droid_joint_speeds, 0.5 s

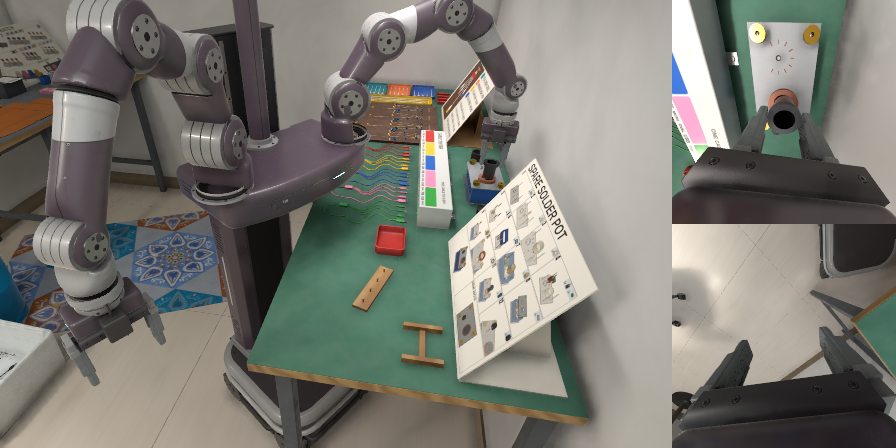R joints 60 13 38 96 0 33 -60, 239 -499 940, 0 0 -100, 0 100 0, 94. L joints 54 32 26 81 0 40 -120, 319 549 927, 0 1 -100, 91 41 0, 45. Torso joints 722. Base. Camera 756 -555 1482, -57 58 -58, 71 70 0

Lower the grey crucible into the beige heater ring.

[0.00, 0.00, 0.00, 0.00, 0.00, 0.00, 0.00, 0.00, 0.00, 0.05, 0.02, -0.02, 0.00, -0.06, 0.00, 0.56, 0.000, 0.000, 0.000, 0.000]
